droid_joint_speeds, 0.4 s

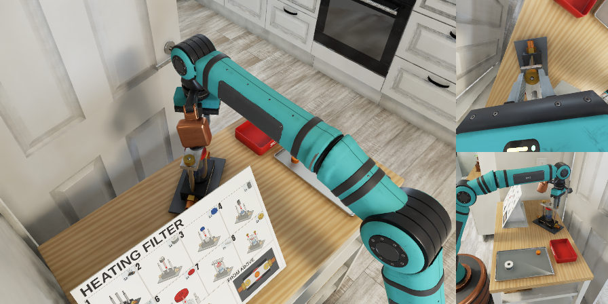R joints -19 21 63 0 95 -129, 820 258 188, 0 0 -100, -54 -84 0, 27. Camera 154 507 893, 59 -30 -75, -45 -89 0

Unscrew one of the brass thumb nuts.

[-0.01, 0.01, -0.01, -0.02, 0.02, -0.43, 0.65]
